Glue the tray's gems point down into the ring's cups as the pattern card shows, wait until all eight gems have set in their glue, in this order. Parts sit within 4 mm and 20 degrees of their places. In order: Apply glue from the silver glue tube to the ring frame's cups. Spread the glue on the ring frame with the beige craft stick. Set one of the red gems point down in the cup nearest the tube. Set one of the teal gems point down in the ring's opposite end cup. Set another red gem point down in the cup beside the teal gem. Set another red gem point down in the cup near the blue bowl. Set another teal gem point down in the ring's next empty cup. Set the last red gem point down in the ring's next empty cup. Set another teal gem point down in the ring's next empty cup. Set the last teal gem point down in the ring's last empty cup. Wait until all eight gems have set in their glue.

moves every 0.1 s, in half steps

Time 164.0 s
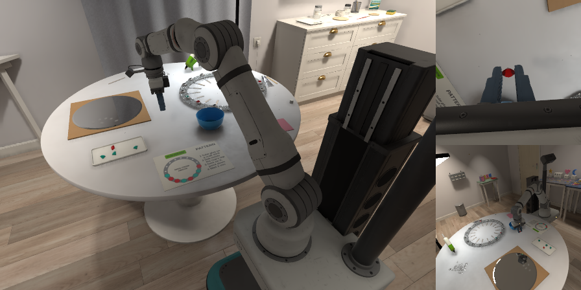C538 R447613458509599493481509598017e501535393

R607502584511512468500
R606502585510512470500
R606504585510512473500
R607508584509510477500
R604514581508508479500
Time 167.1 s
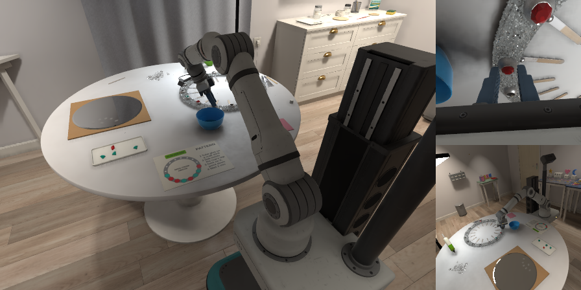C538 R494627491541591501497500600024e510545411

R480444480502506501500
R466434465500510503500
R442440440500516503500
R424456422500520503500
R412478411499524502500
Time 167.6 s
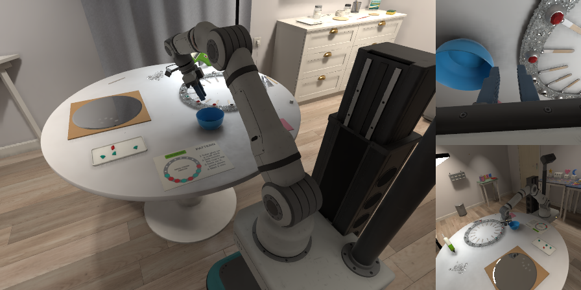C538 R484614480540592498507499600024e507540404

R410492409499528502500
R409502411499530502500
R409500411500532503500
R410500409500532503500
R410500409499532502500
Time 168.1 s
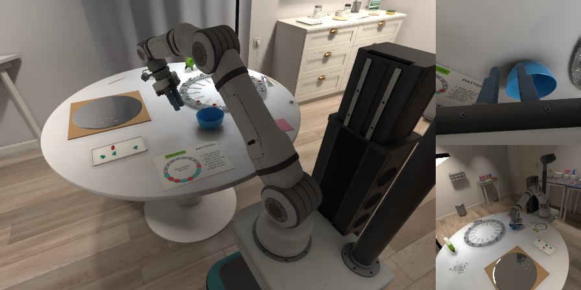C538 R459613455536592487535499594024e499538395

R410500409497532500500
R409500411497532500500
R410500409497530500500
R410504409497528500500
R411516412498526499500
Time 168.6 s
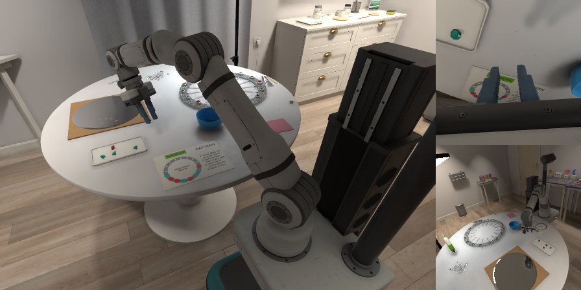C538 R438613435532592478557500583024e489540389

R416532419498524499500
R434554434498518499500
R456564455498514499500
R476558475
R488542489
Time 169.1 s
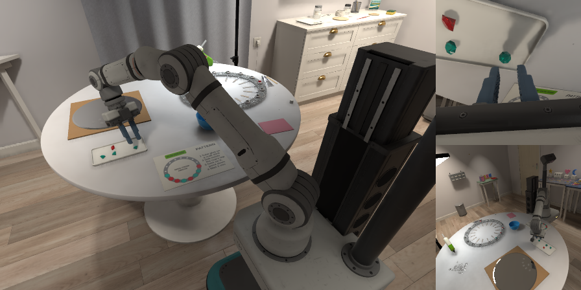C538 R423627420530591472568499573024e480546386

R495522496
hold
hold
hold
hold
R500506500499506502500
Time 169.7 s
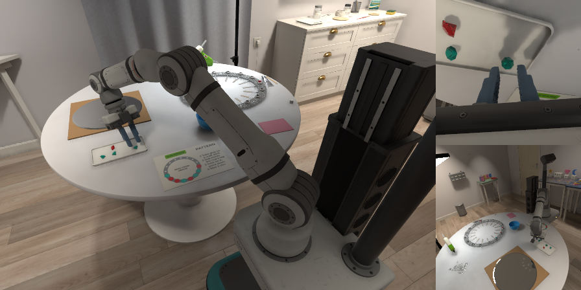C538 R423628420530591472568500573024e479547386

R500514500500510500500
R500518500
R500516500500502500500
R500512500
hold
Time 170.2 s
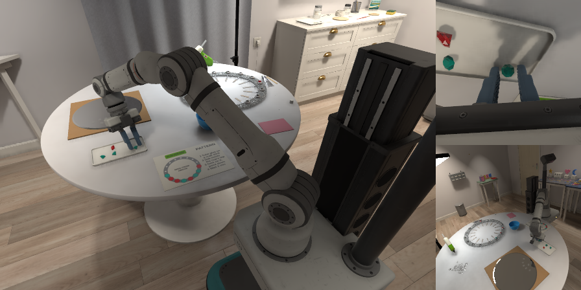C538 R423632420528591471571500570024e479548387

R500504500
R500502500500500500491
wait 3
R500498500500500500496
hold
hold
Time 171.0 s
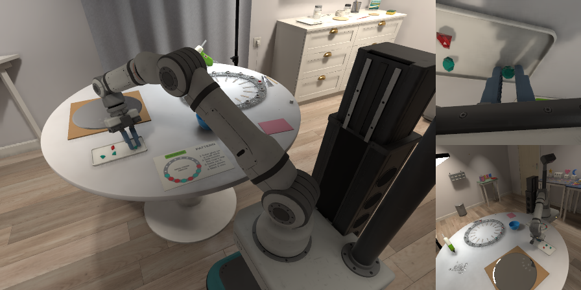C538 R423632420528591471571500570017e479548387

hold
R503484502
R508466506503502500500
R519442514507508498500
R531428522511514495500
R552426541516522495500
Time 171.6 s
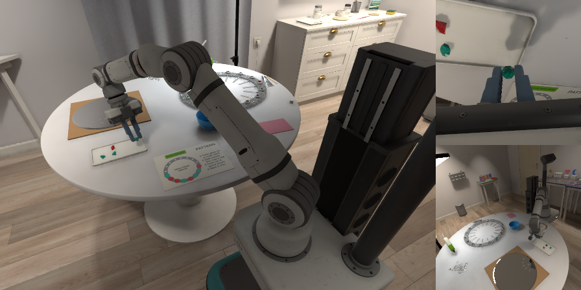C538 R426622422528592473575496566017e483543386

R571436555520528493500
R585460567526534492500
R590480571529536491500
R591494572530538492500
R591498572532540494500
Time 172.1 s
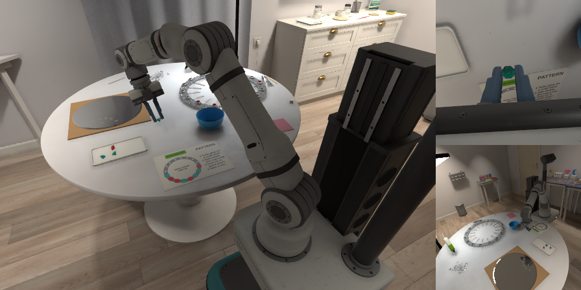C538 R444613436528595484588481543017e497533386

R590500571532542494500
R588500569534544495500
R586500568534544498500
R586498568534544500500
R586498568533544502500
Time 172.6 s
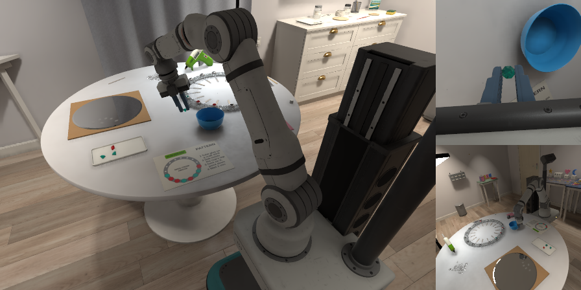C538 R469613456528596502596472496017e508527386

R588498569533544502500
R588500569532542504500
R590498571534542505500
R591500572532540506500
R591500572530538507500
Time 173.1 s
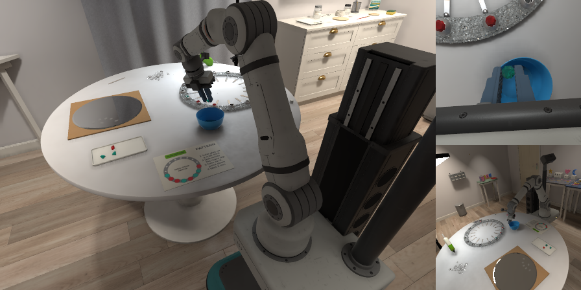C538 R489613472528594517589481458017e518524387

R592504575527534507500
R593510573524530508500
R580526564520524507500
R563538549515518506500
R538544530
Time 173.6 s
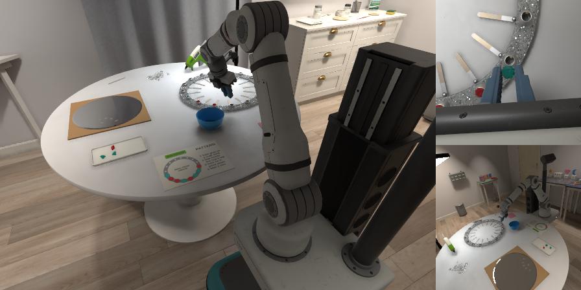C538 R512618490528592529574499433017e525526393

R518536516504504501500
R504520505
hold
hold
hold
R501508498
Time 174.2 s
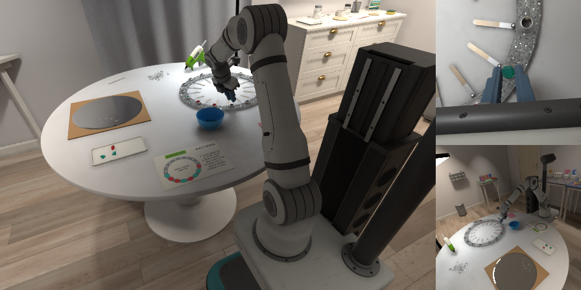C538 R514623492528591530573500431017e525527396

R500518497
R500524497
R498522499
R500516500
R500510500
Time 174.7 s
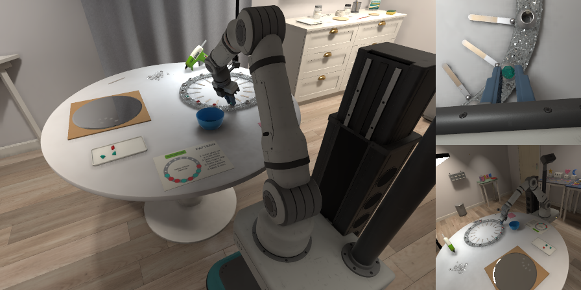C538 R514627492528591530573500431017e525528397

R500506500
R500504500500500500510
R500504500500500500507
hold
hold
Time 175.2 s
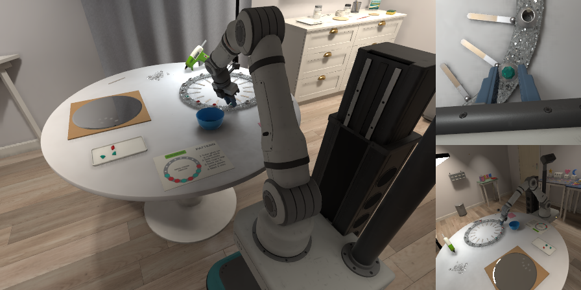C538 R514629492528591530573500431024e525529397

hold
hold
R497484498
R490466493
R476444485
R459434475
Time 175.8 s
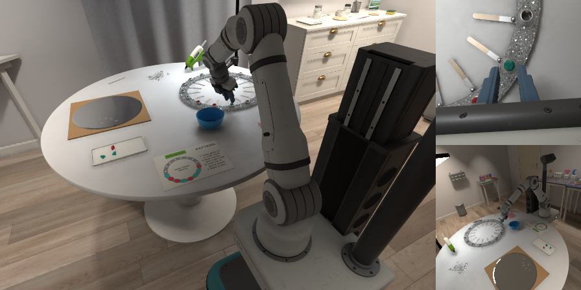C538 R511621490528591530573500431024e525527394

R430438456
R405454440
R390478430
R386492429
R386500429
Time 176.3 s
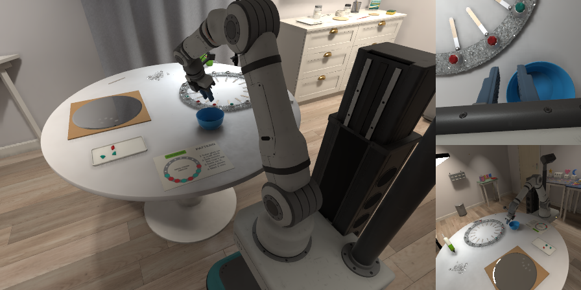C538 R487613474528591530573500431024e518523385

R386500429
R387502427
R387502427
R386500429499500502500
R386500429
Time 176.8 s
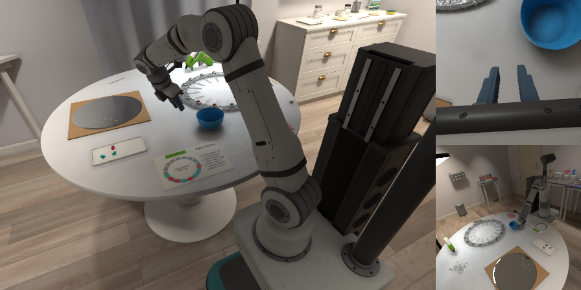C538 R458613456528591530573500431024e506525379

R386500429
R386502426
R387500427
R387500427
R386500429
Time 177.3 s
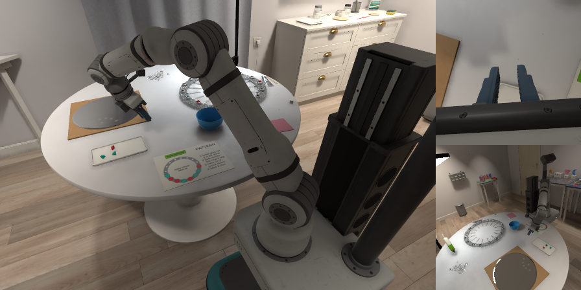C538 R429613437528591530573500431024e491531375

R386504429
R389516431499500502500
R398532435
R421552449
R446564465
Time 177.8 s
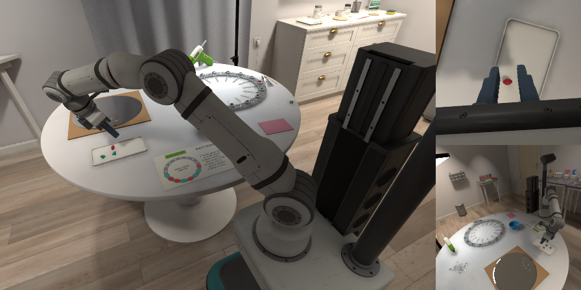C538 R406619423528591530572500431024e474544371

R470558483
R484542491
R495522496
hold
hold
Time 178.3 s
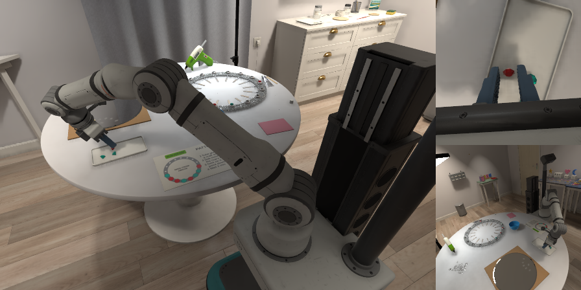C538 R402629420528591530572500431024e469549371

hold
hold
R500506500
R498514499500502500500
R497518498
R498516499
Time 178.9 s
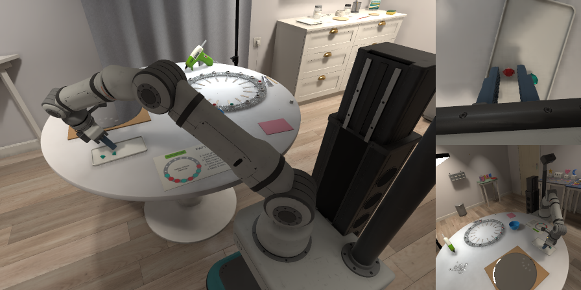C538 R402631420528591529572500431024e469550371

R500510500
R502508501
hold
R500502500500500500491
hold
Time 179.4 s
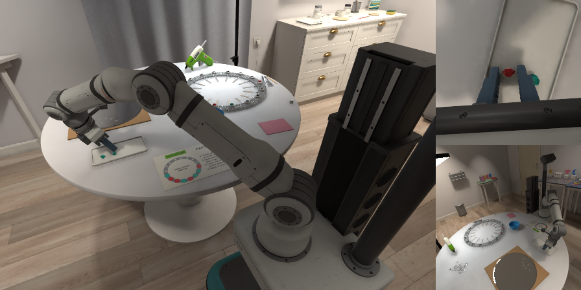C538 R402632420528591529572500430024e468551371

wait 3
R500500500500500500496
hold
hold
R504484501
R509466504
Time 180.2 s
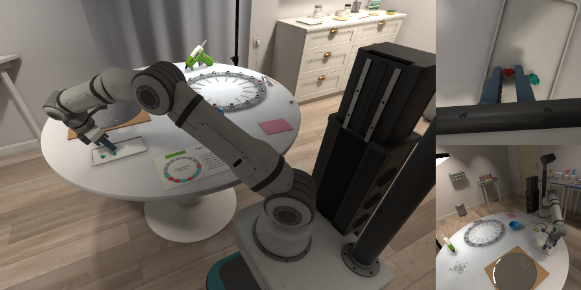C538 R402632420528591529572500431017e469550371

R521438513498500503500
R536424522494500505500
R563422539492500507500
R585436553490500507500
R604462564488500509500
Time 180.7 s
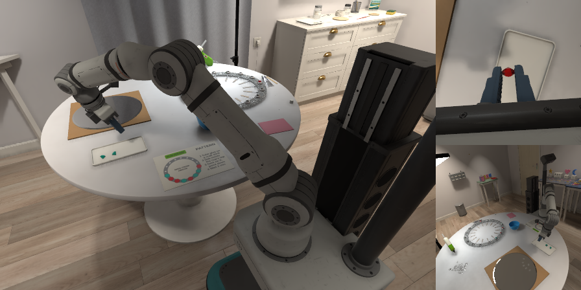C538 R413615427524594525572500431017e481538373

R611484569486500512500
R615496570486500512500
R612498570485500514500
R612500570485500514500
R612500570484500515500
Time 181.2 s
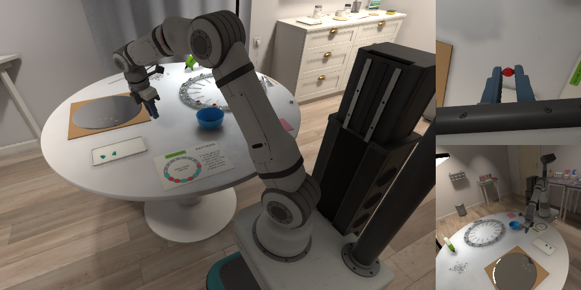C538 R442613445512598513572500431017e502527379

R612500570484498515500
R612498570484498515500
R612500570484500515500
R612500570484500515500
R614500568484500515500
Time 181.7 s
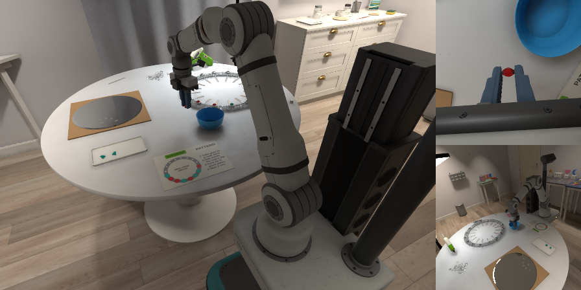C538 R470613462498600498572500431017e517525387

R614500568484500515500
R611500569484500515500
R611500569484500515500
R612500570485500514500
R614500571485500514500
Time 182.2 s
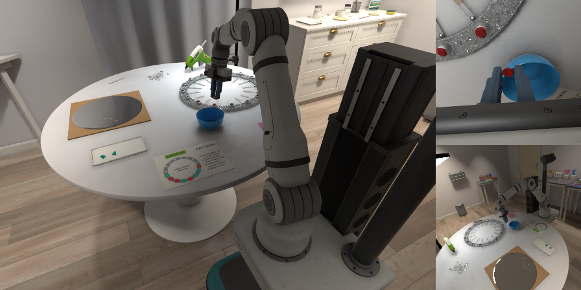C538 R496613478485598485572500431017e529531402

R612500570486498512500
R612502570486500512500
R614508568487500511500
R610516566488500509500
R590534556492500507500
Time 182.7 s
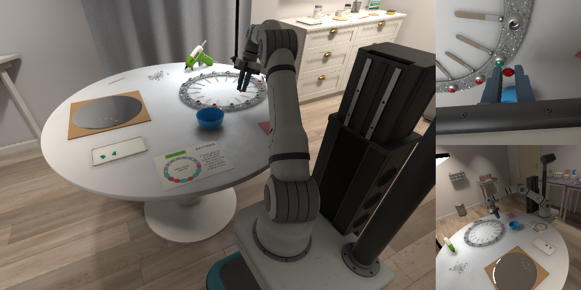C538 R524614496475593474573500431017e543548421

R566548541495500504500
R538550523498500503500
R519540511
R505520504
hold
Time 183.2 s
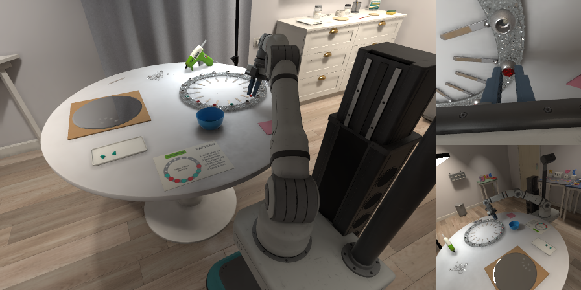C538 R537624504471591470573501431017e548558429

hold
hold
R500500500
R495500496
R490502490
R483504483
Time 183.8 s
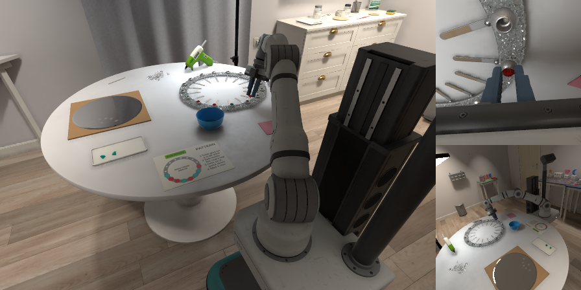C538 R536625503471591471573501431017e548557428

R481506481
R485510484
R490512490
R495512496
R498512499
